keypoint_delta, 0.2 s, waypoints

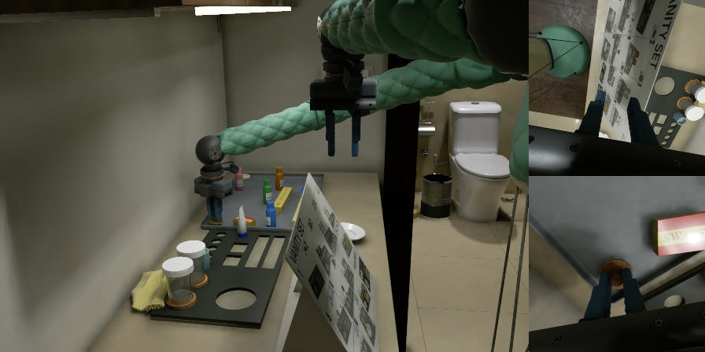R -172 588 1431, 0 100 0, 83 0 -55, 16. L 131 238 874, 1 100 0, -98 1 20, 30. Base. Camera 620, -1 31 95, 100 4 0

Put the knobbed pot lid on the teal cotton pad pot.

R501500500505499495494499504 L501500501499499499499500499 B500500500
